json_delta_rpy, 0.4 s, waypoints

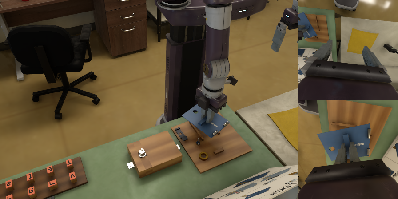R 448 -200 103, 0 1 -100, 92 40 1, 13. L 410 86 324, 0 0 -100, 0 100 0, 94. Base. Camera 1000 -579 818, -69 20 -70, 30 95 -2

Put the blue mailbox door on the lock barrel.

{"right": {"position": {"x": 19.7, "y": -109.1, "z": 1.4}, "rotation": {"roll": 0.4, "pitch": -0.3, "yaw": 38.1}, "grip": 0.00}, "left": {"position": {"x": 0.0, "y": -1.0, "z": -0.6}, "rotation": {"roll": 0.1, "pitch": -0.1, "yaw": 0.0}}, "base": {"forward": -0.2, "left": 0.0, "turn_left": 0.0}}
